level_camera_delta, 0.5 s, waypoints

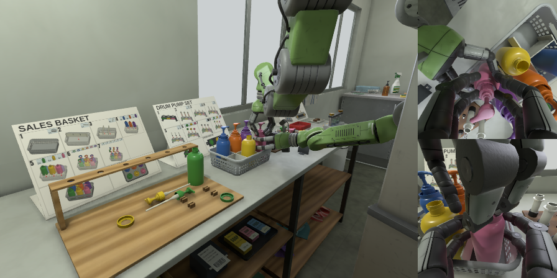R 237 338 1002, -73 24 64, 65 0 76, 46, tips 19 -31 145, 18 30 145, -18 34 146, -18 -36 146. L 234 288 984, 0 100 0, -100 0 -1, 22, tips 18 19 147, 18 -19 146, -18 -21 147, -18 19 147. Base. Camera 1276, 0 31 95, 100 0 0

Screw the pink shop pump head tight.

R500501500500500500485t500523493i500467488m500462486r500540486 L485501508500614500501t500499500i500500500m500511497r500492498 B500500500
